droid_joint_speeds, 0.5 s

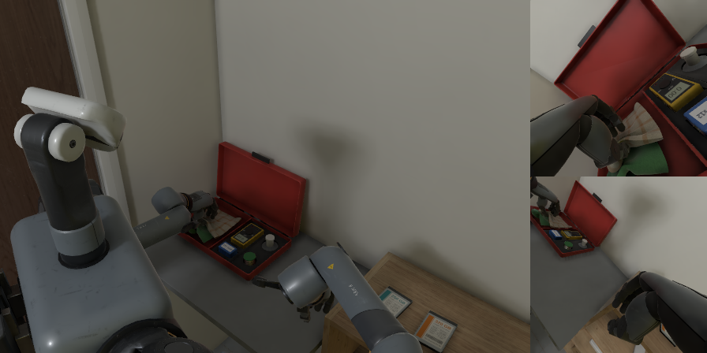R joints 69 52 -77 115 -130 55 -125, 451 32 994, 0 0 -100, 83 55 0, 20, tips 17 28 123, 25 65 124, 6 65 124, -14 65 121. L joints -17 28 14 95 9 -35 17, 448 596 854, 19 23 -96, -90 -36 -26, 20, tips 17 -29 123, 25 -64 124, 6 -65 124, -14 -64 121. Torso joints 752. Base. Camera 5 -553 1855, 41 71 -57, 87 -50 0

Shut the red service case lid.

[0.00, 0.00, 0.00, 0.00, 0.00, 0.00, 0.00, 0.78, 0.000, 0.000, 0.000, 0.000, 0.000, 0.000, 0.000, 0.000, 0.000, 0.000, 0.000, 0.000, -0.03, 0.05, 0.02, 0.11, 0.04, -0.09, 0.02, 0.79, 0.000, 0.000, 0.000, 0.000, 0.000, 0.000, 0.000, 0.000, 0.000, 0.000, 0.000, 0.000, 0.000, 0.000, 0.000, 0.000]
